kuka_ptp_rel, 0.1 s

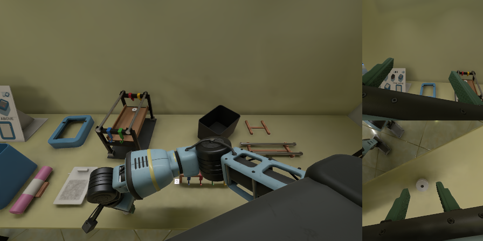R joints 79 -6 -92 79 60 -85 118, 375 114 42, 0 0 -100, 54 84 0, 52. L joints 92 111 -35 137 -108 36 27, 405 401 619, 99 -12 -7, -14 -92 -37, 110. Torso joints 459. Base. Head -20 44. Camera 158 -28 639, 68 -25 -70, -34 -94 0

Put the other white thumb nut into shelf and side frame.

R: PTP_REL {A1 -0.48, A2 -0.12, A3 -0.29, A4 -0.80, A5 -0.36, A6 0.63, A7 -0.39}
